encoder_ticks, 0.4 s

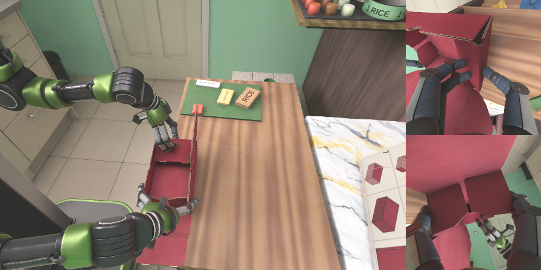R joints -13 -5 92 37 -46 -156, 468 29 47, -9 78 -61, -98 5 20, 126, tips 0 -84 139, 12 65 147, -12 70 146. L joints -4 -13 116 -22 -81 -83, 468 191 80, 39 -34 -86, 14 94 -31, 22, tips 0 24 143, 12 -20 145, -12 -9 142. Torso joints 605. Base. Camera 599 -277 663, -5 66 -75, 100 7 -1
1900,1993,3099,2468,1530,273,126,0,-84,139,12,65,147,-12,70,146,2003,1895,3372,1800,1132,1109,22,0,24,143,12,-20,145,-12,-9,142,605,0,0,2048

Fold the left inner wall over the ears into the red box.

1894,1996,3094,2467,1531,275,119,0,-59,149,12,39,150,-12,55,151,2109,1897,3359,1964,1177,980,5,0,16,142,12,-15,144,-12,-14,144,605,0,0,2048
